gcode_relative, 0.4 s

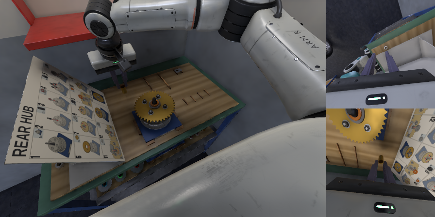R 567 -28 171, 31 3 -95, -8 100 0, 19. L 376 332 224, -3 -10 -99, 97 -25 0, 36. Base. Head -24 52. Camera 139 -30 501, 57 -25 -79, -40 -92 0

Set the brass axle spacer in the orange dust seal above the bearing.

T1 G91 G1 X-57.7 Y-47.1 Z50.6 A0.0 B0.0 C0.0 S0.0
